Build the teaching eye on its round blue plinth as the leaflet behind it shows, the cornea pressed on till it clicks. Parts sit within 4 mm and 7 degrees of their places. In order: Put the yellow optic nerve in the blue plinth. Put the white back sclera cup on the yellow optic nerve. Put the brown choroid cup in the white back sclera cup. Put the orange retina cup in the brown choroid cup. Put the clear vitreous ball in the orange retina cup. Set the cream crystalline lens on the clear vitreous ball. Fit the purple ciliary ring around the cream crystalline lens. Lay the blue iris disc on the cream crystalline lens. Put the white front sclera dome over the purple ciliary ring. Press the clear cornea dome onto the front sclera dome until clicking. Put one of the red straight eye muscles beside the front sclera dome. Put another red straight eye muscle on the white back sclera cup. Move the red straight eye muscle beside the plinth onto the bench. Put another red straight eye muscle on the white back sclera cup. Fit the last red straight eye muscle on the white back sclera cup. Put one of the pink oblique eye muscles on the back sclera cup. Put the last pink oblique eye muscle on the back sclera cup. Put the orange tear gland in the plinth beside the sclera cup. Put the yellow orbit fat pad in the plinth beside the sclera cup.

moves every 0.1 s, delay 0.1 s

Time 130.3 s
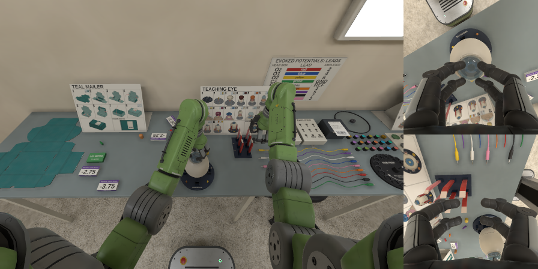C550 R559651372488599500501500400033t519475631i518525631m482524631r482476631e553606298 L487650347500600500411500545017t518517645i518484645m482485644r482516644e459612279 E500550

L499506499t500505502i500492503m500491503r500508503
L498507499i500491503m500493502r500508503
L498509499t500501501i500491503r500508503
L499510499m500499500
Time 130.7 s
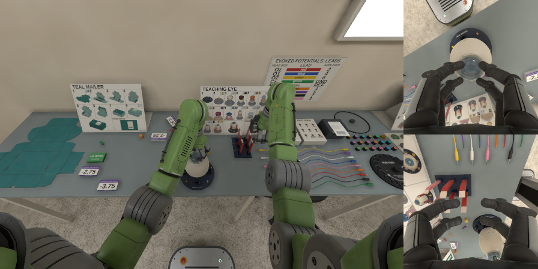C550 R559651373488599500501500400033t519475631i518525631m482524631r482476631e553606299 L487651348501600500411500545026t518522646i518480645m482476647r482522646e459613280 E500550

L499511499i500492503m500501499r500505502
Li500492505m500502500r500499500
Li500491505r500497499
L498508499t500503499i500487505m500498500r500498498
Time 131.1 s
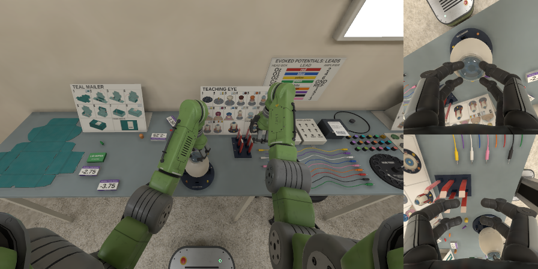C550 R559651373488599500501500400033t519475631i518525631m482524631r482476631e553606299 L487651348501600500411501545026t518522647i518481644m482477647r482526648e459613280 E500550

L498506499t500503500i500486506m500498500r500500499
L498503498i500485506
L498500498i500485505
L499500498
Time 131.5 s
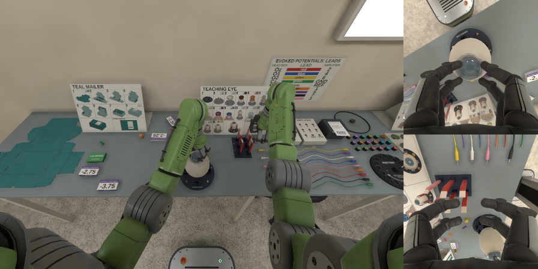C550 R559651373488599500501500400033t519475631i518525631m482524631r482476631e553606298 L487650347501600499411501545037t518525647i518472648m482476647r482524646e459612280 E500550

Lt500499500i500493501
Li500506498
Li500509497
Li500509497
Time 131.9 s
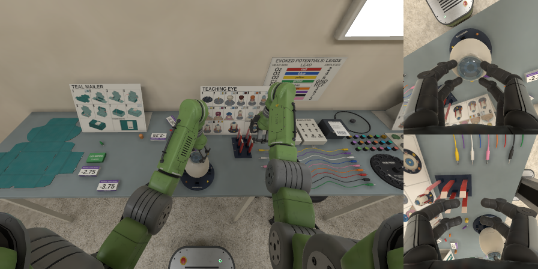C550 R559651372488599500501500400033t519475631i518525631m482524631r482476631e553606298 L487651347500600500411500545038t518524647i518470648m482476647r482525646e459612279 E500550

Rt500498502i500502502m500502502r500498502
Rt500488510i500512510m500513510r500487510
Rt500473515i500530516m500530516r500470516
Rt500458513i500538514m500538514r500462514
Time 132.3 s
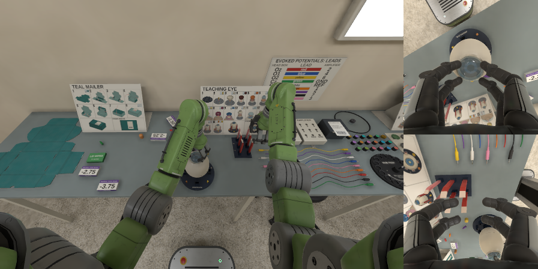C550 R559651372488599500501500400057t519464640i518536641m482536641r482464640e553606298 L487651347500600500411500545033t518524647i518475646m482476647r482525646e459612279 E500550

Rt500467507i500533507m500533507r500466507
Rm500519501r500481501
Rt500490499i500510499m500510499r500490499
Ri500506499m500506499r500494499
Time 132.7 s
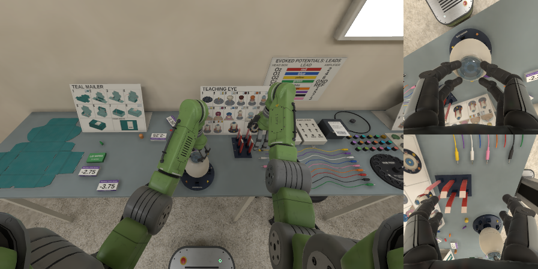C550 R559651372488599500501500400123t519430647i518570647m482569647r482431647e553606298 L487651347500600500411500545033t518524647i518475646m482476647r482525646e459612279 E500550

Rt500497499
Rt500499500
R500499500t500504500i500498500m500498500r500503500 L499498499
R503499504t500510500i500491500m500492500r500509500 L499492499
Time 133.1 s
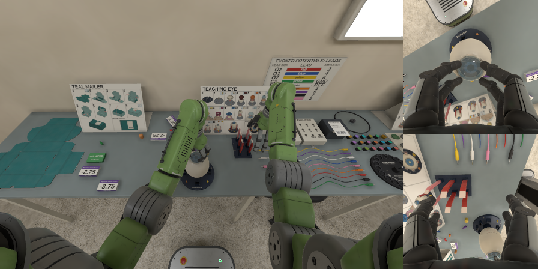C550 R559651372488599500501500400126t519427647i518573647m482573647r482427647e553606298 L487650347500600500411500545033t518524647i518475646m482476647r482525646e459612279 E500550

R508501508t500512500i500488500m500488500r500512500 L497485499
R510506511t500510500i500489500m500489500r500511500 L490481502
R510511512t500507500i500489500m500489500r500511500 L479481505
R507512508t500505500i500489500m500489500r500511500 L466487509
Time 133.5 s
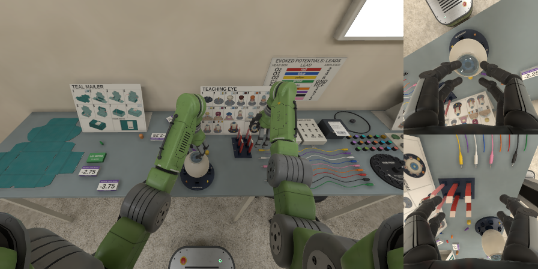C550 R562653377488599500501500400105t519440647i518561647m482561647r482439647e554605302 L484644348500600500411500545033t518524647i518475646m482476647r482525646e458608279 E500550

R502511503t500504500i500489500m500489500r500511500 L455495512
R499507499t500505500i500489500m500489500r500511500 L448501513
Rt500507500i500489500m500489500r500511500 L447504513
Rt500508500i500489500m500489500r500511500 L447506514
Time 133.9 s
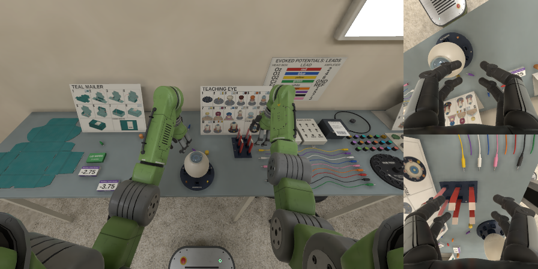C550 R564657378488599500501500400083t519447647i518547647m482547647r482454647e556606303 L462643354501600500411501545033t518524647i518475646m482476647r482525646e450605282 E500550

Rt500508500i500488500m500488500r500512500 L448507515
R500500499t500509500i500488500m500488500r500512500 L449507515
Rt500509500i500488500m500488500r500512500 L449507514501500501500
Rt500509500i500488500m500488500r500512500 L449507514
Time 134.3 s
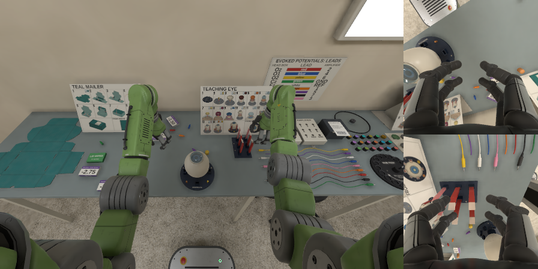C550 R564657378488599500501500400062t519456647i518535647m482535647r482465647e556606303 L442646360501600499411501545033t518524647i518475646m482476647r482525646e444606286 E500550

Rt500510500i500488500m500487500r500512500 L449507514
Rt500512500i500494500m500494500r500506500 L452507514
Rt500512500i500494500m500494500r500506500 L456507513
Rt500513500i500496500m500496500r500504500 L467505509
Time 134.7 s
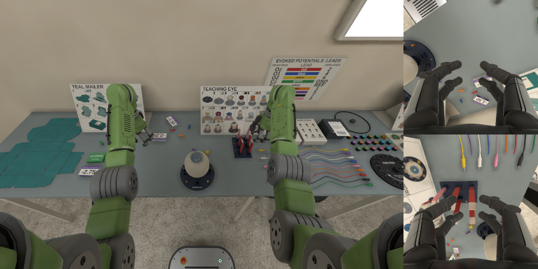C550 R564657378488599500501500400036t519471647i518523647m482523647r482477647e556606303 L418650368501600499411501545033t518524647i518475646m482476647r482525646e433605294 E500550

Rt500502499i500494499m500494499r500506499 L478503505
R501499498500500501500t500505498i500489497m500489497r500511497 L490500502
R501499498t500501500i500499500m500499500r500501500 L498499500501500501500
Rt500506499i500496499m500497499r500503499
